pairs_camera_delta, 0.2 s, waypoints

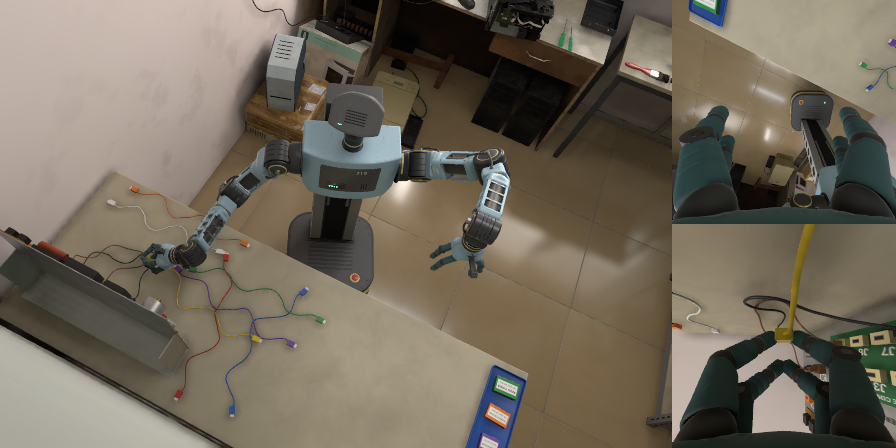R -655 122 1727, -86 11 50, -16 87 -46, 12, tips 18 -14 130, 19 14 130, -19 4 130, -19 -6 130. L 344 110 1409, -9 45 89, -100 -6 -7, 112, tips 19 66 131, 19 -66 131, -19 -66 131, -19 66 131. Base. Camera 1730, 8 -46 -89

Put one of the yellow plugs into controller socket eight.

R: position x=-21 y=-28 z=-11 rotation rx=+1.9 ry=-9.5 rz=-15.2 grip=-12 thumb thumb_x=+0 thumb_y=+17 thumb_z=-8 index index_x=+0 index_y=-28 index_z=-15 middle middle_x=+0 middle_y=-26 middle_z=-17 ring ring_x=+0 ring_y=+26 ring_z=-16 | L: position x=+0 y=+0 z=+0 rotation rx=-0.1 ry=+0.0 rz=+0.0 | base forward=+0 left=+0 turn_left=+0.0
